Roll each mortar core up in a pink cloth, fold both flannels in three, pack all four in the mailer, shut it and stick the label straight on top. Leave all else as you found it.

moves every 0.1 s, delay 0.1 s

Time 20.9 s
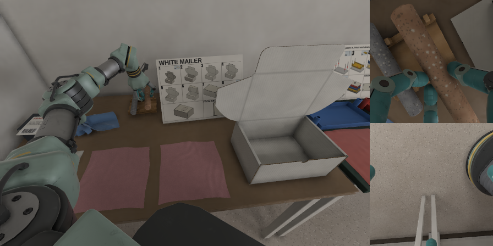C542 R643609194500600500413500549142t500418647i571541647m429541647e625571257 L445614430507595529598488515022t500531647i507491643m488492644e417564348 E530542

L499488457
L500490456
L504494452500504500500
L510496449500509500500
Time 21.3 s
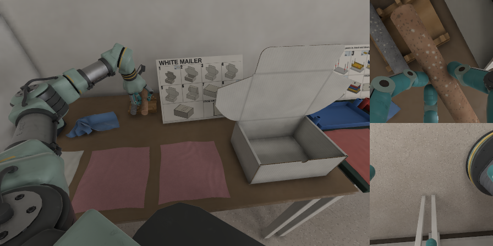C542 R643609194500600500413500549142t500418647i571541647m429541647e625571257 L445610415507595529598488515022t500531647i507491643m488492644e403563341 E530542

L516498451500514500500
L520498455500517500500
L523499462499519501500t500479491i502515496
L523499467499520501500
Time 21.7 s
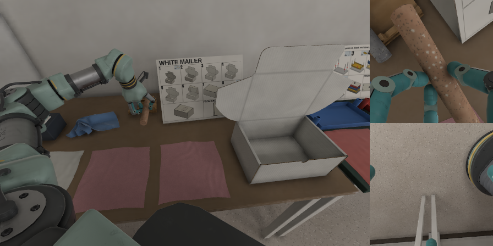C542 R643609194500600500413500549142t500418647i571541647m429541647e625571257 L451610399511595529599489498022t500531647i507491643m488492644e394562334 E530542

L523499470500520501500
L523498472500520500500
L523498474500520501500
L523498475500520501500
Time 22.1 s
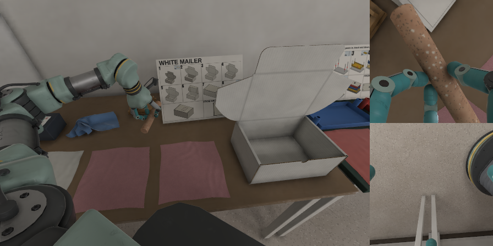C542 R643609194500600500413500549142t500418647i571541647m429541647e625571257 L460610388517595525596490474022t500531647i507491643m488492644e393562333 E530542

L523498476500520501500
L523498476500520501500
L524498476500520501500
L524498476500520500500
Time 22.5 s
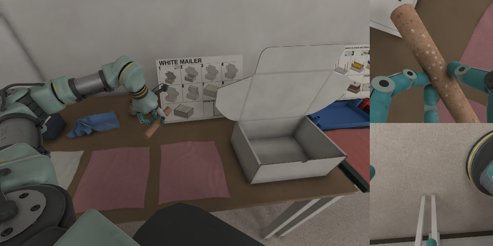C542 R643609194500600500413500549142t500418647i571541647m429541647e625571257 L468610380520596521587492451022t500531647i507491643m488492644e394562334 E530542

L523498476501519500500
L523499475501519501500
L524499474501520501500
L524499473500520501500
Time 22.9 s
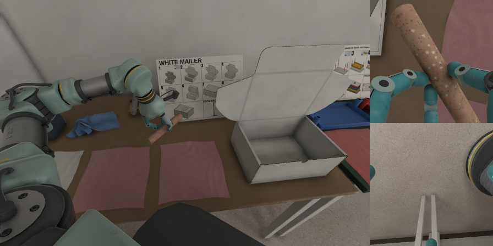C542 R643609194500600500413500549142t500418647i571541647m429541647e625571257 L477610372524596516573493432022t500531647i507491643m488492644e397563336 E530542

L524499471500520501500
L524499468500519501500
L524501466501519500500
L524503466501518500500
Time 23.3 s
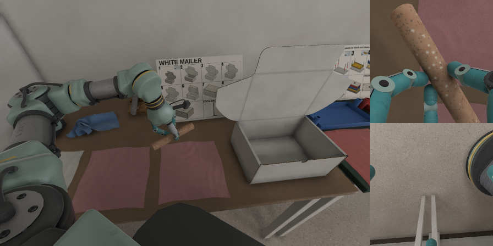C542 R643609194500600500413500549142t500418647i571541647m429541647e625571257 L485610361526596511554495416022t500531647i507491643m488492644e402564340 E530542

L523507466501518500500
L522510466501517501500
L522513467502517501500
L521514467502517500500
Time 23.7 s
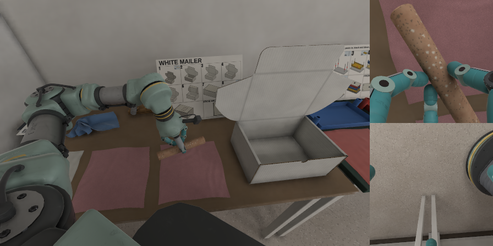C542 R643609194500600500413500549142t500418647i571541647m429541647e625571257 L494614350527596506535496406022t500531647i507491643m488492644e408566343 E530542

L521515467502516500500
L520515469501515500500
L517513473501513500500
L513510479501510500500
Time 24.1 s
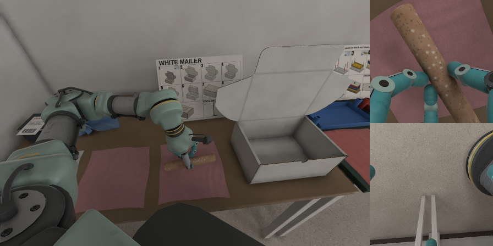C542 R643609194500600500413500549142t500418647i571541647m429541647e625571257 L502620339527596503516499401022t500531647i507491643m488492644e416570347 E530542

L507505487
hold
hold
hold
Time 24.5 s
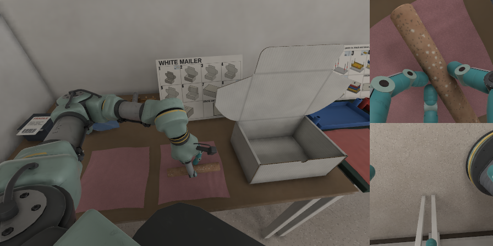C542 R643609194500600500413500549142t500418647i571541647m429541647e624571257 L504622334527596502510500400022t500531647i507491643m488492644e420572348 E530542

hold
hold
L499499501
L499499502
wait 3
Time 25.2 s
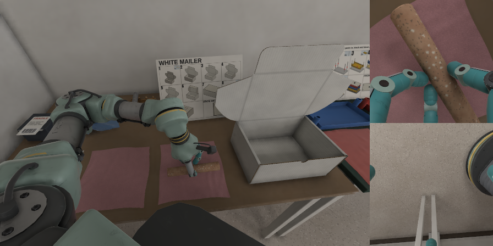C542 R643609194500600500413500549142t500418647i571541647m429541647e624571257 L504622335527596502510500400022t500531647i507491643m488492644e420572348 E530542

L498501499500501500500
L497504499
L497507499500501501500
L496510499500501501500
L496512499500501501500
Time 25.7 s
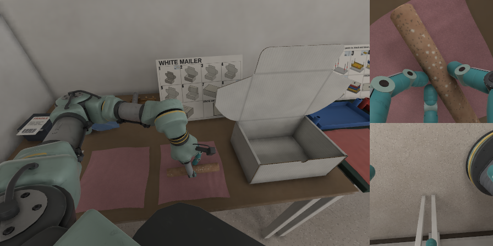C542 R643609194500600500413500549142t500418647i571541647m429541647e624571257 L504624335527596502509500400022t500531647i507491643m488492644e419573348 E530542

L496512499500501501500
L497509499
L498507499
L499505499
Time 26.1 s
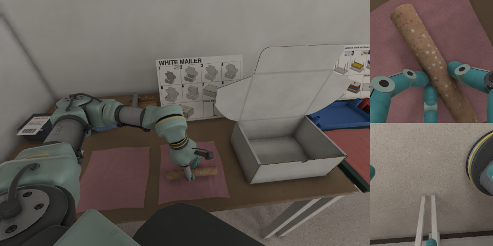C542 R643609194500600500413500549142t500418647i571541647m429541647e624571257 L503628335526597502508500400022t500531647i507491643m488492644e419575347 E530542

L499504499
L499502499
L499501499
hold
